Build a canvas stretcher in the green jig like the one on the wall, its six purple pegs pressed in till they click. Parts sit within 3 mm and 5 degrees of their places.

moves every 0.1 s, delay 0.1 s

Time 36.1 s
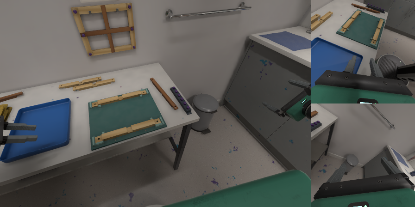C546 R625596358496534594560426529110e624633231 L393609318561568542556500417043e339561205

R509458529522505460500e504500522
R502454525522505458500e504499522
R494451521522505456500e504498522
R484449517521504454500e504497523
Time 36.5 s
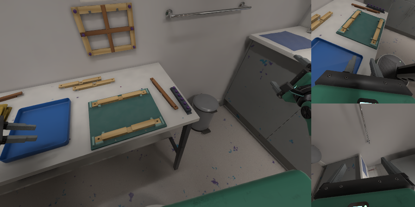C546 R628577371513498599505400498110e626632240 L393609318561568541556500417043e339561205

R474451512521504453500e504496523
R464454508521504452500e504495522
R455460504521504451500e504495521
R447466501521504450500e505494521
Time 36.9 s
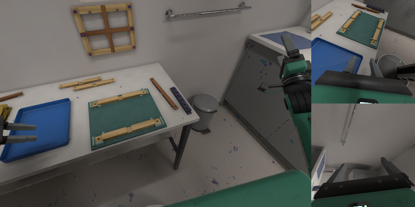C546 R615556377503461592437428472110e629631250 L393609318561568542556500417043e339561205

R440475499521503450500e505493521
R436485496521503450500
R435496495521502450500
R434507494521501450500e506490519
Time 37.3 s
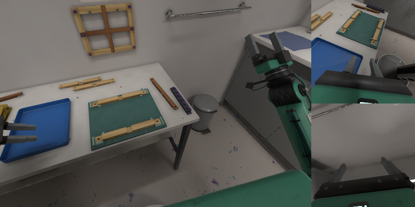C546 R588547377469444577407503464110e631628259 L393609318561568542556500417043e339561205

R437517495520501451500e505490519
R442526496520501451500e506488519
R449533497520500452500e507487518
R458540499518499454500e507486517
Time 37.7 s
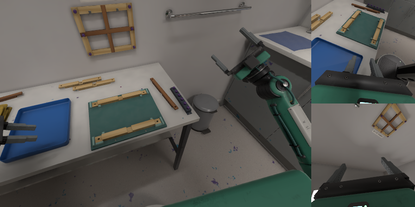C546 R561556375432461562437575478110e633623267 L394609318561568541556500417043e339561205

R468543502517499455500e507484517
R478545504516499456500e506484517
R487545506515499457500e507483516
R496544509513499459500e507483515
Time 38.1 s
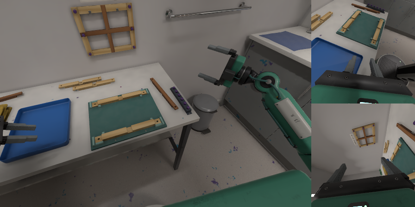C546 R547575377417500556500600501110e636617274 L394609318561568542556500417043e339561205

R504541511512500461500e507483513
R512538511511500463500e506484512
R518533512509500465500e505486511
R522529512508500467500e505486510
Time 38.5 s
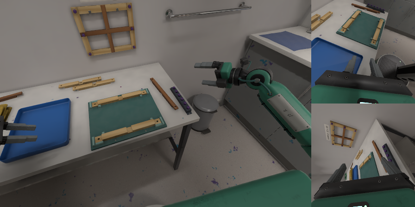C546 R550593382428537558555581518110e639610279 L394609318561568541556500417043e339561205

R525525512507501469500e505486508
R527520512507501472500e504487507
R528515510506501474500e503489506
R528512509504502476500e503490506
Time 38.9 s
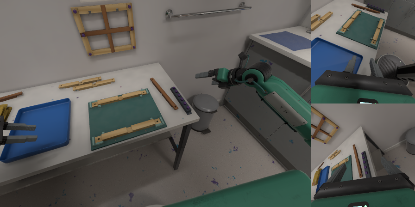C546 R561604388450558564585546524110e641604282 L394609318561568542556500417043e339561205

R526509508503502479500e502491506
R525505507503502482500e502492505
R522504505503502484500e502494503
R519502504502502487500e501496503
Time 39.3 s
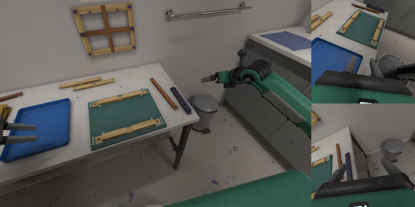C546 R572608391472567568596516523110e643600284 L394609318561568541556500417043e339561205

R515501503501502489500
R512500502501501492500
R508499501501500495500
hold
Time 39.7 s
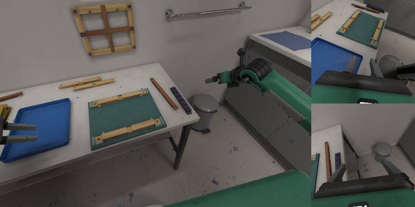C546 R578608393483570570598501522110e644597285 L394609318561568541556500417043e339561205

R501499499
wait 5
R501498498
hold
hold
hold
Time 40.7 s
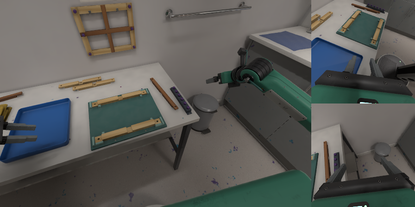C546 R579608392484570570598500522110e644596285 L394609318561568542556500417043e339561205

B500501500
B501505500
B503511500
B505518500
B506525500
